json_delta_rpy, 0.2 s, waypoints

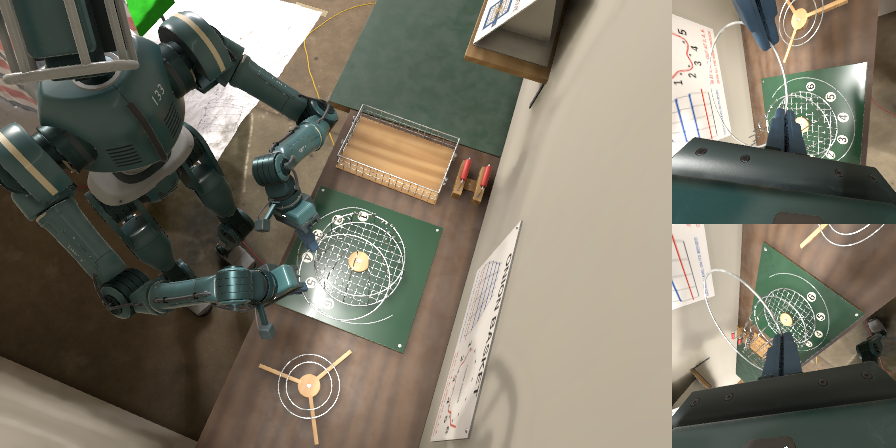R 579 5 279, 21 53 -82, -39 -72 -57, 2. L 526 94 276, 57 -6 -82, -82 -2 -57, 2. Base. Camera 830 -195 1297, -27 32 -91, 73 68 3

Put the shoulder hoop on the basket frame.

{"right": {"position": {"x": -15.9, "y": 45.4, "z": 3.0}, "rotation": {"roll": 0.0, "pitch": 0.0, "yaw": 2.0}, "grip": 0.00}, "left": {"position": {"x": -18.1, "y": 44.7, "z": 3.0}, "rotation": {"roll": 0.0, "pitch": 0.0, "yaw": 2.5}, "grip": 0.00}, "base": {"forward": 0.1, "left": 0.0, "turn_left": 0.0}}
